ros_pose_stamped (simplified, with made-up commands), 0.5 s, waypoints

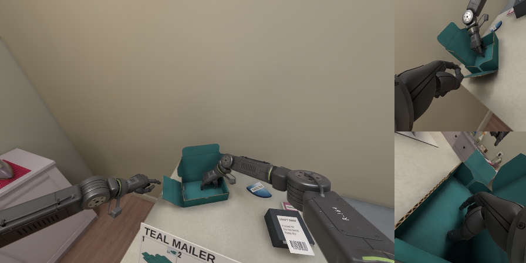R 547 -109 815, 0 0 -100, 0 100 0, 37, tips 13 5 104, 14 74 106, 5 36 62, -8 34 55, -18 31 46. L 477 165 939, 17 -17 -97, -66 71 -24, 0, tips 27 -66 79, 24 -92 102, 4 -34 54, -9 -31 49, -19 -32 46. Base. Camera 139 -8 1451, 83 -8 -55, -10 -100 0
right_pose: {position: {x: 0.5467, y: -0.1092, z: 0.8146}, orientation: {x: -0.001, y: 1.000, z: 0.001, w: 0.001}}
right_gripper: {position: 0.0374}
right_thumb: {thumb_x: 0.0133, thumb_y: 0.0053, thumb_z: 0.1045}
right_index: {index_x: 0.0140, index_y: 0.0741, index_z: 0.1055}
right_middle: {middle_x: 0.0053, middle_y: 0.0365, middle_z: 0.0620}
right_ring: {ring_x: -0.0085, ring_y: 0.0341, ring_z: 0.0553}
right_little: {little_x: -0.0179, little_y: 0.0315, little_z: 0.0455}
left_pose: {position: {x: 0.4767, y: 0.1646, z: 0.9390}, orientation: {x: -0.363, y: 0.924, z: -0.111, w: 0.046}}
left_gripper: {position: 0.0000}
left_thumb: {thumb_x: 0.0274, thumb_y: -0.0658, thumb_z: 0.0794}
left_index: {index_x: 0.0243, index_y: -0.0924, index_z: 0.1020}
left_middle: {middle_x: 0.0042, middle_y: -0.0342, middle_z: 0.0535}
left_ring: {ring_x: -0.0087, ring_y: -0.0313, ring_z: 0.0494}
left_little: {little_x: -0.0188, little_y: -0.0319, little_z: 0.0458}
base: {forward: 0.0000, left: 0.0000, turn_left: 0.000}

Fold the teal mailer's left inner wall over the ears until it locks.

right_pose: {position: {x: 0.5466, y: -0.1098, z: 0.8064}, orientation: {x: -0.001, y: 1.000, z: -0.005, w: 0.000}}
right_gripper: {position: 0.0373}
right_thumb: {thumb_x: 0.0131, thumb_y: 0.0055, thumb_z: 0.1045}
right_index: {index_x: 0.0132, index_y: 0.0740, index_z: 0.1055}
right_middle: {middle_x: 0.0053, middle_y: 0.0365, middle_z: 0.0621}
right_ring: {ring_x: -0.0086, ring_y: 0.0341, ring_z: 0.0551}
right_little: {little_x: -0.0177, little_y: 0.0315, little_z: 0.0454}
left_pose: {position: {x: 0.5044, y: 0.0732, z: 0.9258}, orientation: {x: -0.464, y: 0.877, z: -0.106, w: 0.059}}
left_thumb: {thumb_x: 0.0268, thumb_y: -0.0657, thumb_z: 0.0793}
left_index: {index_x: 0.0240, index_y: -0.0932, index_z: 0.1017}
left_middle: {middle_x: 0.0042, middle_y: -0.0339, middle_z: 0.0539}
left_ring: {ring_x: -0.0087, ring_y: -0.0312, ring_z: 0.0493}
left_little: {little_x: -0.0187, little_y: -0.0319, little_z: 0.0458}
